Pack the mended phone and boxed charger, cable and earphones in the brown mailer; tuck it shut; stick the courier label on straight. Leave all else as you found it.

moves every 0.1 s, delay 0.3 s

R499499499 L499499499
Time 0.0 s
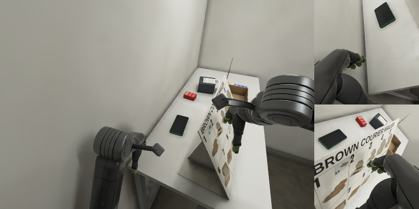C537 R558584331500600500517500599096t515488623i521606624m504606625r487607622l472604602e624547270 L484617333500600500484500401096t515512623i521394624m504394625r487393622l472396602e460631269 E510534

hold
Li501500500r500511501l500502501
Li502500500m501500500r500542494l502524507
Li502500500m502500500r502563467l506554496
Lr503549448l507560468
Ll505537455
Ll501510466
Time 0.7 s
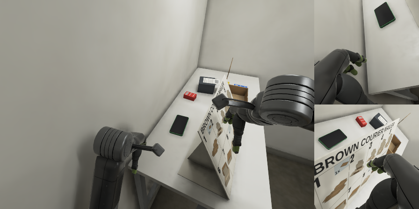C537 R558584331500600500517500599096t515488623i521606624m504606625r487607622l472604602e624547270 L484616333500600500483500401096t515512623i523395624m505394625r487425619l473412608e460631269 E510534

hold
Lr500500498l500498495
L503500505r500499496l501499497e498499505
L510501513500499500500e494496512
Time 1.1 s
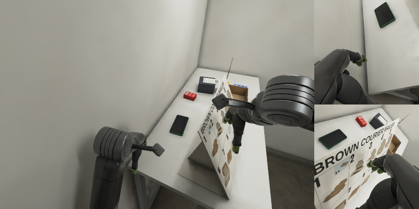C537 R558584331500600500517500599096t515488623i521606624m504606625r487607622l472604602e624547270 L484616333500600500483500401096t515512623i523394624m506394625r490461570l478462563e460631269 E510534

L519502524500498500500r500500498l500500499e490491523
L527503535500498500500r500500499e489486533
L531504543500497499500e489481539
R499499500 L531504545501497499500e491476540
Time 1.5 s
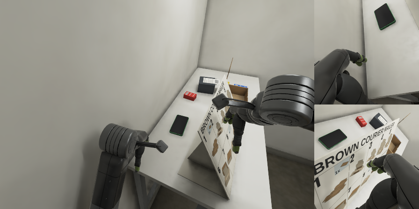C537 R558584331500600500517500599096t515488623i521606624m504606625r487607622l472604602e624547270 L487617337500600500484500401096t515512623i523394624m506394625r490460567l479461560e459630272 E510534

L531503547501497499500e494471540
L498499500500500499500
hold
hold
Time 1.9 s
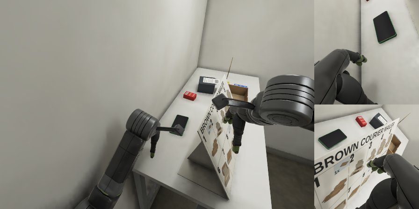C537 R558584331500600500517500599096t515488623i521606624m504606625r487607622l472604602e623547270 L497618351499600499487499401096t515512623i523394624m506394625r490460566l479461560e454623286 E510534

hold
hold
hold
B506494500
B516485500
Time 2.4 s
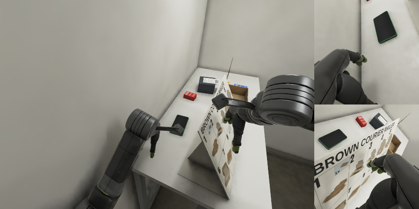C537 R558584331500600500517500599096t515488623i521606624m504606625r487607622l472604602e624547270 L498619351500600498487498401096t515512623i523394624m506394625r490460566l479461560e455623285 E510534

B524477500
B525477500
B518484500
hold
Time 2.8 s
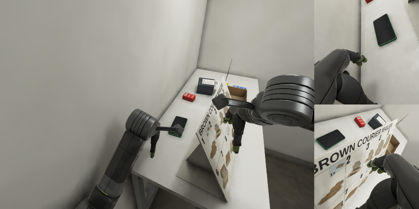C537 R559583331500600500517500599096t515488623i521606624m504606625r487607622l472604602e624547270 L499618351501600499487499401096t515512623i523394624m506394625r490460566l479461560e456623286 E510534

hold
hold
L499499498
hold
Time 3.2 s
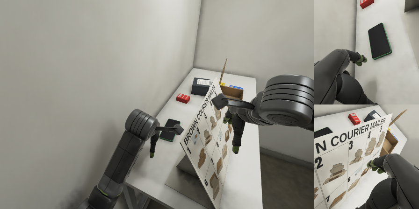C537 R557585330499600499517501599096t515488623i521606624m504606625r487607622l472604602e621547268 L497619350500600498487498401096t515512623i523394624m506394625r490460566l479461560e453623284 E510534

hold
hold
hold
hold
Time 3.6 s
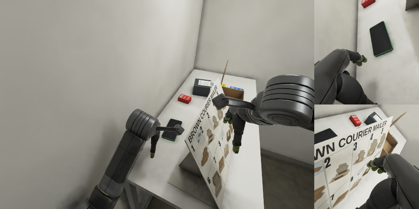C537 R558584331500600500517500599096t515488623i521606624m504606625r487607622l472604602e624547270 L498619351500600498487498401096t515512623i523394624m506394625r490460566l479461560e455623286 E510534

hold
hold
L498499500 B500500498
L496499500500499500500 B499499496
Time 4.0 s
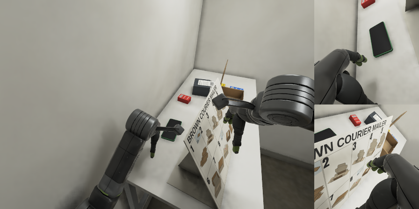C537 R558584331500600500517500599096t515488623i521606624m504606625r487607622l472604602e624547270 L498619351500600499487499401096t515512623i523394624m506394625r490460566l479461560e455623286 E510534

R499499499 L494499500 B499499495
L492499500500498500500 B499499493
L490499501 B498499491
L488499501500498500500 B497499489
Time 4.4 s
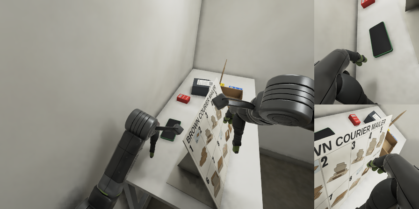C537 R558584331500600500517500599096t515488623i521606624m504606625r487607622l472604602e624547270 L497619351500600498488498401096t515512623i523394624m506394625r490460566l479461560e455623285 E510534

L487499501500497500500 B497499487
L485499501500497500500 B497499485
L483499502500497500500 B497498484
L482499502500497500500 B497498483
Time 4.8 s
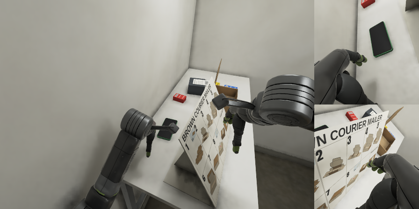C537 R558584331500600500517500599096t515488623i521606624m504606625r487607622l472604602e624547270 L493619352500600498491498400096t515512623i523394624m506394625r490460566l479461560e453623285 E510534

L482499501500496500500 B497498482
L480499501500496500500 B496498480
L479499501500496500500 B496498479
L478499500500495500500 B495498478
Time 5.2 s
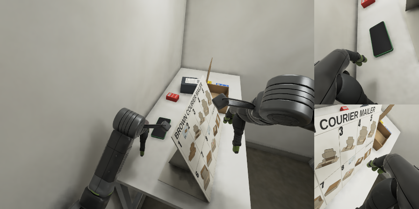C537 R558584331500600500517500599096t515488623i521606624m504606625r487607622l472604602e624547270 L485619353500600498496498400096t515512623i523394624m506394625r490460566l479461560e449624285 E510534

L477499500501495500500 B495497478
L476499500501495500500 B495497477
L476499500500495500500 B495498476
L476499500500495500500 B495498476
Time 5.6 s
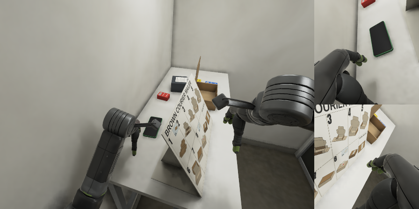C537 R558584331500600500517500599096t515488623i521606624m504606625r487607622l472604602e624547270 L476619353501600499503499400096t515512623i523394624m506394625r490460566l479461560e445625283 E510534

L475499499500495500500 B495497475
L476499498500495500500 B495497475
L476499497500495500500 B495498476
L476499497500495500500 B496498476
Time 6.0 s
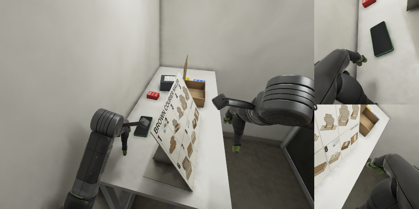C537 R558584331500600500517500599096t515488623i521606624m504606625r487607622l472604602e623547271 L468619353501600499510499400096t515512623i523394624m506394625r490460566l479461560e441625282 E510534

L476499497500495501500 B496497476
L477499497500496501500 B495497476
L478499496500496500500 B495498477
L479499495500495500500 B495498478
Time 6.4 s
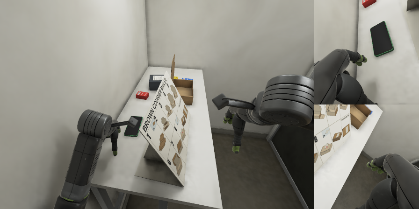C537 R558584331500600500517500599096t515488623i521606624m504606625r487607622l472604602e624547270 L456619352501600499518499402096t515512623i523394624m506394625r490460566l479461560e436626280 E510534

L479499496500495500500 B496498480
L480499497500496500500 B496498480
L482499496500497500500 B496498482
L483500496500497500500 B496498483
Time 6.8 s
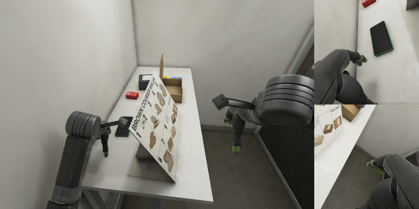C537 R558584331500600500517500599096t515488623i521606624m504606625r487607622l472604602e624547271 L448619351501600499524499403096t515512623i523394624m506394625r490460566l479461560e432626278 E510534

L485499496500497500500 B497498484
L487498496500497500500 B498498485
L488499497500497500500 B498499487
L489500497500497500500 B498499489
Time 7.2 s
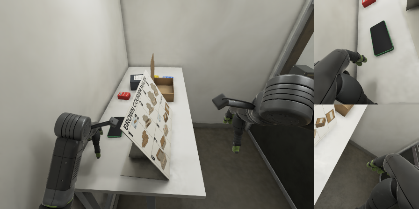C537 R558584331500600500517500599096t515488623i521606624m504606625r487607622l472604602e624547271 L441619350501600499528499404096t515512623i523394624m506394625r490460566l479461560e429626276 E510534

L491500497 B498499491
L493499497500499500500 B498499493
L495498498 B499499495
L497499499500499500500 B499500497
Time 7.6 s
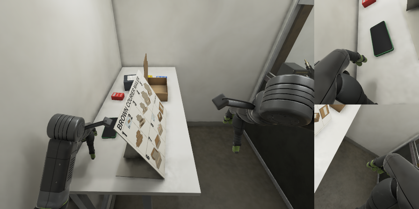C537 R558584331500600500517500599096t515488623i521606624m504606625r487607622l472604602e624547270 L436619348501600499532498405096t515512623i523394624m506394625r490460566l479461560e427627274 E510534

hold
hold
hold
hold
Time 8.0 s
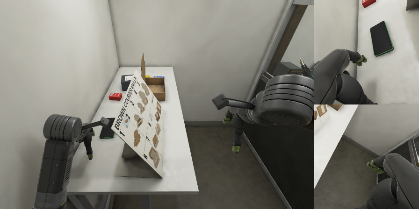C537 R558584331500600500517500599096t515488623i521606624m504606625r487607622l472604602e624547270 L434619348501600499534498406096t515512623i523394624m506394625r490460566l479461560e426627274 E510534

L499500507500499500500
L497501516
L495502528501497501500
L494503536501496501500
